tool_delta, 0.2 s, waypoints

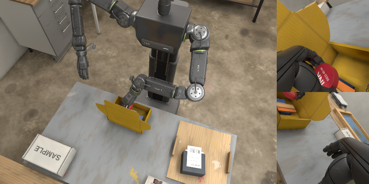R -337 1064 811, 0 100 0, 8 0 -100, 81, tips 12 -11 103, 18 89 104, 3 89 105, -10 90 102, -24 87 86. L -80 1123 604, 0 100 0, 78 -1 63, 49, tips 13 -8 105, 17 -69 105, 3 -71 105, -10 -65 102, -23 -66 92. Base. Camera 2109, -1 85 53, 100 1 0

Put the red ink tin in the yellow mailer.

R500500500500500500499t500500500i500499500m500500500r500500500l500500500 L539483521501500505485t501481498i499510499m500506500r500502499l500500500 B500500500
